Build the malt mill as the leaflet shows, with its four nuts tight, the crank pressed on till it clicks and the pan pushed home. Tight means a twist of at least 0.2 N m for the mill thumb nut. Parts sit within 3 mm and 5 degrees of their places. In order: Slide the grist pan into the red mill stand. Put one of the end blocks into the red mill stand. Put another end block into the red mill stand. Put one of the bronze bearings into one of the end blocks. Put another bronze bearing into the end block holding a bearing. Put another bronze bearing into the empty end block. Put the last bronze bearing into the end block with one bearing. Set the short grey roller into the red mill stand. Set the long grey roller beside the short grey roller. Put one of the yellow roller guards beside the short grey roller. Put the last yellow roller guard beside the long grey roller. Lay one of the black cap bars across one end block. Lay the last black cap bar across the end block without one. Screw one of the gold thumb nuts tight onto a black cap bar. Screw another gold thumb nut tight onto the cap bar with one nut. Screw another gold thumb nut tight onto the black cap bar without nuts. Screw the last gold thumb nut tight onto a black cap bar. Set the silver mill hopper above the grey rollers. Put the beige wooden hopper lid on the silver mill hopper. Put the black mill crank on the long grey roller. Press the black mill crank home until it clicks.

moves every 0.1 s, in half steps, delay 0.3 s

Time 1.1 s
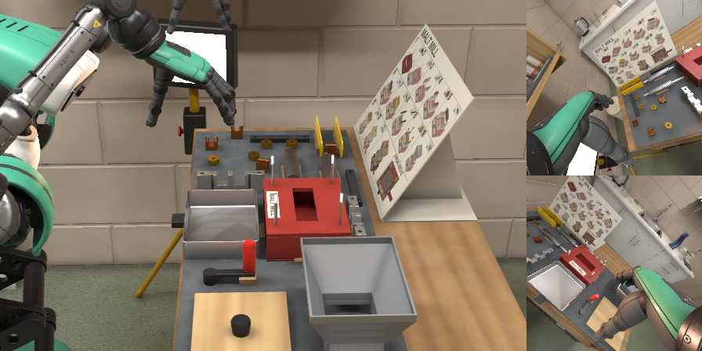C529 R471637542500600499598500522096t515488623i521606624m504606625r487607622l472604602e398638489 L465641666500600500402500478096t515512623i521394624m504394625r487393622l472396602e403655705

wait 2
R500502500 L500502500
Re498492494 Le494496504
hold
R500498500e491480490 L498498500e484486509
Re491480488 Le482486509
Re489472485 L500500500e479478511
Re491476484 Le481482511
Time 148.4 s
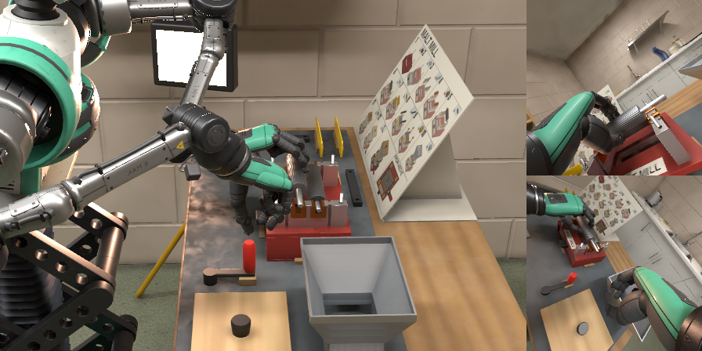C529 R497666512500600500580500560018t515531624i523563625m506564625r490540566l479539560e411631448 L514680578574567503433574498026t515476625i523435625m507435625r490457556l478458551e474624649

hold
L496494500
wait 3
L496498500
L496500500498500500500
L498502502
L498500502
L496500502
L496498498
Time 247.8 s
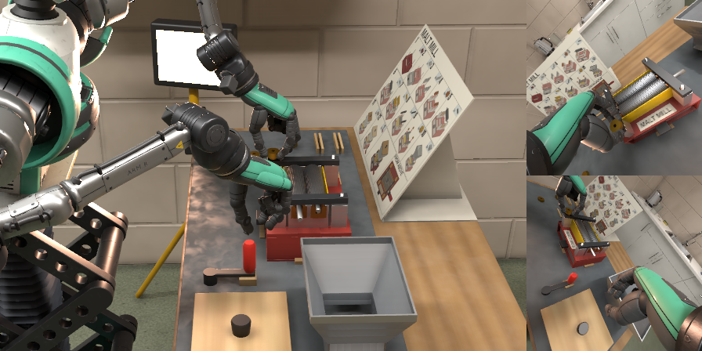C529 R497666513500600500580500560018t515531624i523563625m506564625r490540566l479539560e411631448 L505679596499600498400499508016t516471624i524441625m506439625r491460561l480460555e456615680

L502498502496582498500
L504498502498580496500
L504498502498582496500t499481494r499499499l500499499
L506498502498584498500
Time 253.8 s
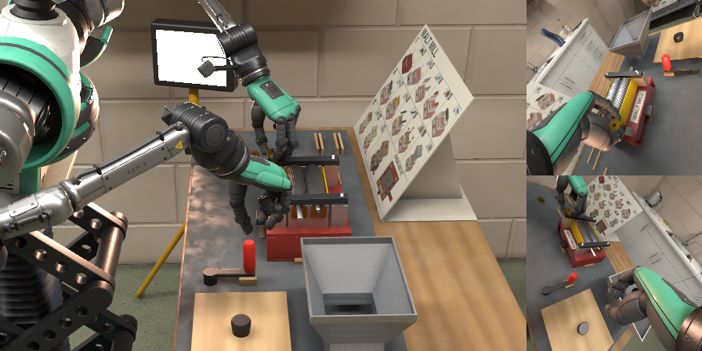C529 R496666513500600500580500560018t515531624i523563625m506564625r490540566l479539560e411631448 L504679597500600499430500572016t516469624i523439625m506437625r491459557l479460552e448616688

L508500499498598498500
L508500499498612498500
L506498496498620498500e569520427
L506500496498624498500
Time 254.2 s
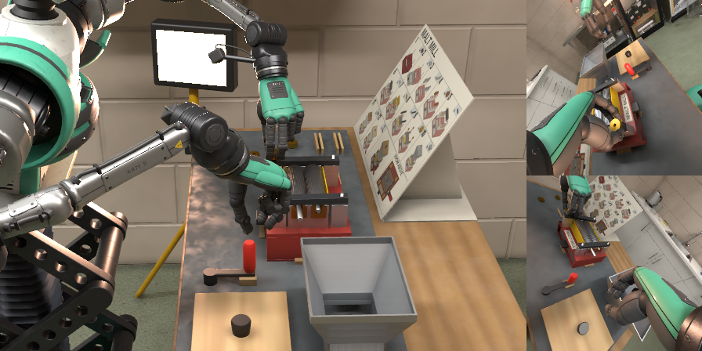C529 R496666513500600500580500560018t515531624i523563625m506564625r490540566l479539560e411631448 L504679597500600499482501598016t517470624i524439625m507437625r490458556l479459551e451621687

L506500494498626498500e569502402
L506500494498624498500t497483494i498508497m499509496
L505498492500604498500t499494498i499503499m500504499
L503498492500578500500t500501500i500501500m500501500e530494436
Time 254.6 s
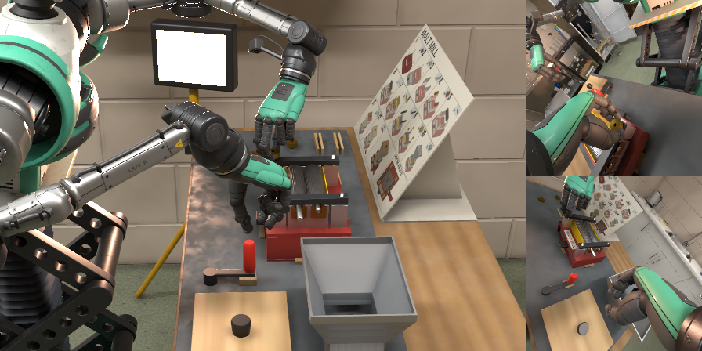C529 R497666513500600500580500560018t515531624i523563625m506564625r490540566l479539560e411631448 L504679598501600498559501580016t517469624i524438625m507437626r490458556l478458551e463626673

L503498492502544500500t499502500i500499500m500499500
L502498494502518500500t498502500m500498500
Lt499502500i499499500m500497500
L500500500t500505500i499497499m500495499r500500501l500500501
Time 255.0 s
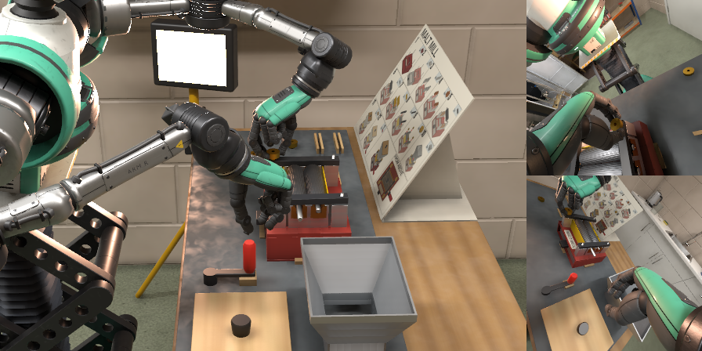C529 R497666513500600500580500560018t515531624i523563625m506564625r490540566l479539560e411631448 L505679597501600497598500520018t519470624i524437625m507436626r490458556l478458551e472625657

Lt499505500i499496499r500500503l501502503
Li500496499r500501503l501503504
L500498500500488500500t498501500i500498500m500499500r500502506l500501503
L498498500500466500500l500502503
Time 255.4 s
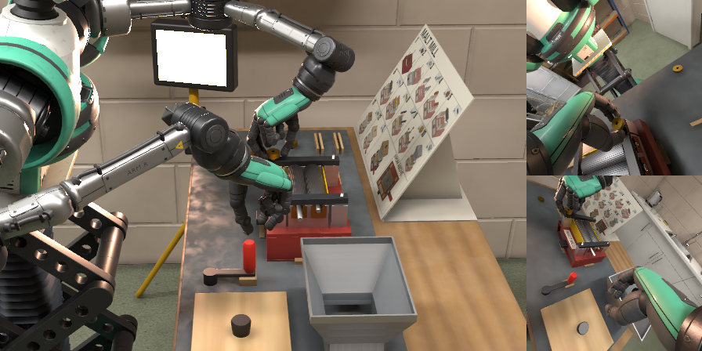C529 R497666512500600500580500560018t515531624i523563625m506564625r490540566l479539560e411631448 L505679597500600498599500512025t517473624i524433626m507432626r490458556l478458551e473625655

L498498500500436502500r500500504l500499503
L500500502500404502500r500500502l500499503e463502574
L500500502498384502500r500500502l500500503
L498498502498376502500l500500501e435494598
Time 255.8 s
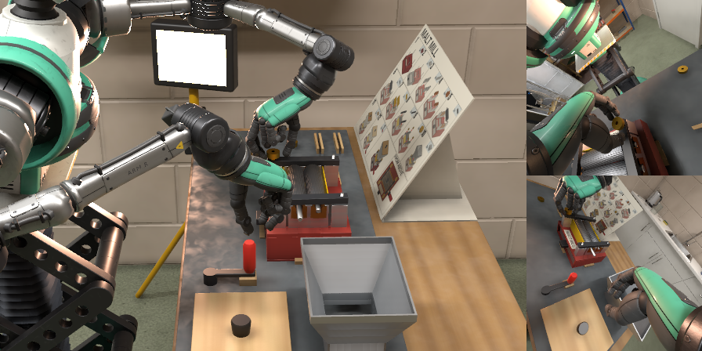C529 R497666512500600500580500560018t515531624i523563625m506564625r490540566l479539560e411631448 L505679596501600498597500523031t515476624i524430625m507430625r490460562l478461556e472625657

L498498500498376504500r500500501l501500501
L498498500498378504500r500500501
L500498500498384502500e436466560
L498498500498398500500
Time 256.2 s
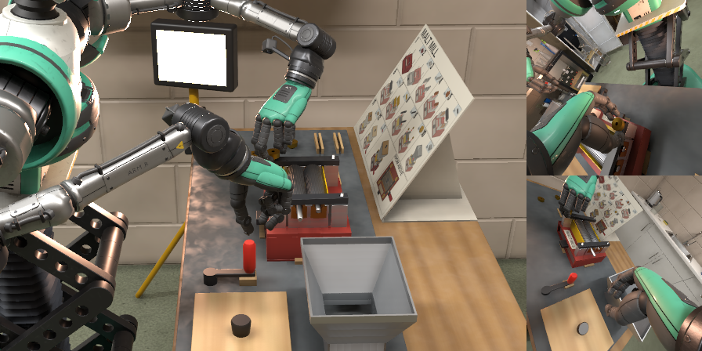C529 R497666513500600500580500560018t515531624i523563625m506564625r490540566l479539560e411631448 L505679597501600499556500583031t515476624i524430625m507430625r490460565l478461559e463625674

L498496498498410500500
L498500498498416502500e477466514
L498500498500420502500e490478505
L498500500500420502500e498512502
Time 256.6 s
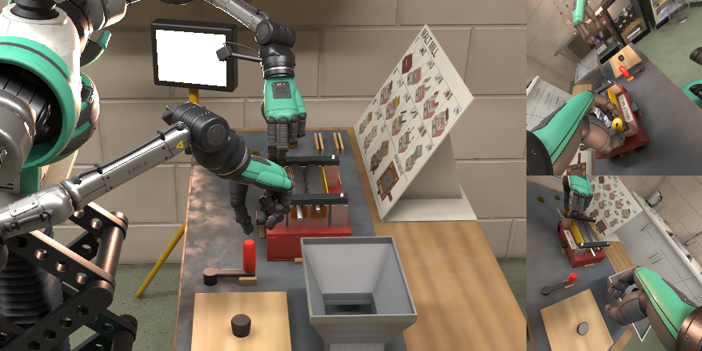C529 R497666513500600500580500560018t515531624i523563625m506564625r490540566l479539560e411631448 L505679597500600499479501598031t515476624i524430625m506430625r490460566l479460560e451620686

L498500500500414502500e510544495
L500500500502400502500e529546482
L502500500502388502500
L502498498502378500500
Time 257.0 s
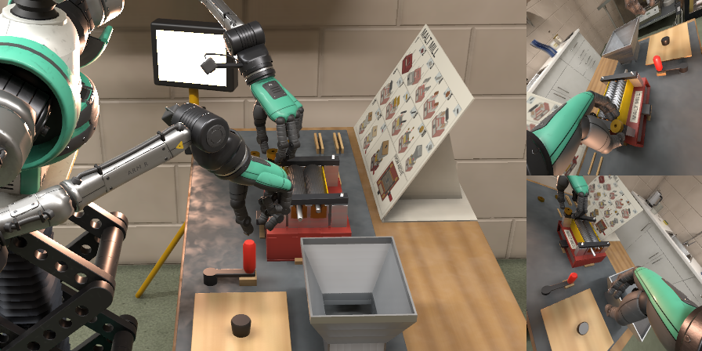C529 R497666512500600500580500560018t515531624i523563625m506564625r490540566l479539560e411631448 L505679596500600498429501570031t515476624i524430625m507430625r490460566l479460560e448617688

L502498498502376502500t500497500i500502500m500503500e580504413
L500500500502374502500t500495500i500504500m500505500
L500500500504380504500e569486398
L496502500504402504500t500495500i500504500m500505500e552460411
